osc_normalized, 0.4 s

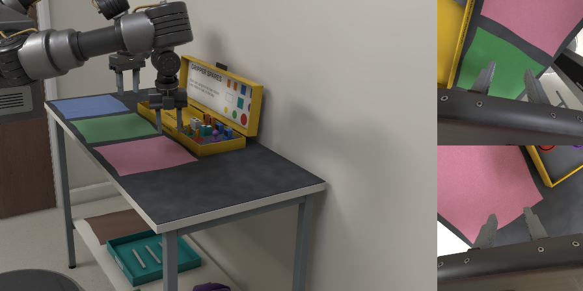R 471 -264 902, 7 5 -100, 91 -42 4, 46. L 445 -23 966, -1 0 -100, -97 -22 0, 50. Base. Camera -215 -1605 1436, 50 78 -36, 85 -53 2

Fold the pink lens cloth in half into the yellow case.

[-0.188, -0.085, 0.001, -0.039, 0.055, 0.381, 0.06, -0.091, -0.333, -0.188, 0.008, -0.002, -0.316, 0.09, 0.000, 0.000, 0.000]
